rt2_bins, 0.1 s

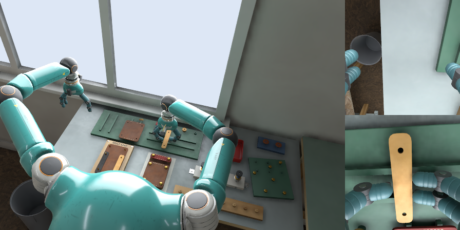R 570 -29 21, 0 -1 -100, 1 100 -1, 21, tips 0 -20 129, 12 19 130, -12 19 130. L 570 409 110, 1 1 -100, -1 -100 -1, 108, tips 0 64 145, 12 -62 147, -12 -62 147. Base. Camera -372 -207 1158, 69 12 -71, 23 -97 7

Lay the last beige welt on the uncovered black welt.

0 128 128 128 128 128 128 225 128 128 128 128 127 128 128 127 128 128 128 128 128 128 128 36 128 128 128 128 128 128 128 128 128 128 128 128
